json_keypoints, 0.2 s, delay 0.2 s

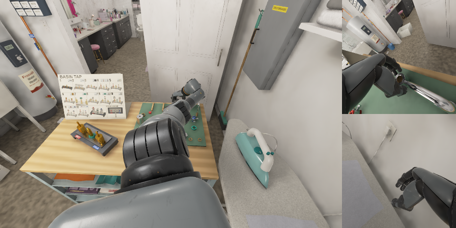R 527 -238 1109, 0 0 -100, 98 18 0, 34, tips 17 21 123, 26 72 125, 6 72 125, -15 72 121. L 308 840 932, -1 1 -100, 62 -79 -1, 43, tips 17 -18 124, 26 -77 125, 6 -77 125, -13 -40 67. Base. Head 77 43. Camera 70 81 1550, 17 72 -68, 97 -23 0
{"right": {"points": [527.1, -237.4, 1228.5, 500.5, -242.7, 1108.6, 553.7, -232.9, 1108.5], "thumb": [16.6, 21.5, 123.4], "index": [25.8, 72.1, 124.8], "middle": [5.6, 72.0, 124.5], "ring": [-14.9, 72.4, 121.0]}, "left": {"points": [308.8, 838.8, 1052.5, 327.2, 815.0, 932.1, 288.3, 864.5, 932.9], "thumb": [16.8, -17.5, 123.8], "index": [26.3, -76.9, 124.6], "middle": [5.6, -76.9, 124.6], "ring": [-13.1, -40.3, 66.8]}, "base": [0.0, 0.0, 0.000], "head": [1.339, 0.743]}

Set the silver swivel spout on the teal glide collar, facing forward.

{"right": {"points": [526.7, -237.4, 1228.8, 499.9, -242.7, 1108.8, 553.5, -232.9, 1108.7], "thumb": [16.7, 21.2, 123.7], "index": [25.9, 72.5, 124.8], "middle": [5.6, 72.2, 124.1], "ring": [-15.0, 72.5, 121.0]}, "left": {"points": [308.8, 838.7, 1051.3, 325.6, 817.4, 930.9, 290.3, 862.3, 931.6], "thumb": [16.8, -21.5, 123.8], "index": [26.3, -72.9, 124.6], "middle": [5.6, -72.9, 124.6], "ring": [-13.1, -40.3, 66.9]}}
